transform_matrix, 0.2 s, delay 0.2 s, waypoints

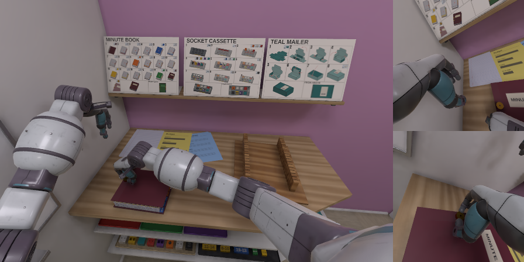R 798 12 53, 6 3 -100, 86 51 7, 8, tips 24 38 132, 26 79 134, 9 54 87. L 922 41 282, 6 -2 -100, -98 20 -6, 52, tips 21 -22 153, 30 -94 154, 6 -94 154. Base. Head -26 34. Camera 123 -39 737, 75 -36 -56, -44 -90 0
right matrix: -0.510 0.858 0.059 0.798 0.860 0.509 0.031 0.012 -0.003 0.066 -0.998 0.053; gripper: 0.008; thumb: 0.024 0.038 0.132; index: 0.026 0.079 0.134; middle: 0.009 0.054 0.087
left matrix: -0.197 -0.979 0.056 0.922 -0.980 0.197 -0.017 0.041 0.006 -0.058 -0.998 0.282; gripper: 0.052; thumb: 0.021 -0.022 0.153; index: 0.030 -0.094 0.154; middle: 0.006 -0.094 0.154
base: 0.000 0.000 0.000
head: -0.452 0.593

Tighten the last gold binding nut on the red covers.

right matrix: -0.377 0.924 0.063 0.798 0.926 0.376 0.022 0.012 -0.003 0.066 -0.998 0.054; gripper: 0.000; thumb: 0.026 0.054 0.125; index: 0.029 0.063 0.126; middle: 0.009 0.054 0.083
left matrix: -0.198 -0.979 0.055 0.922 -0.980 0.198 -0.017 0.041 0.006 -0.057 -0.998 0.282
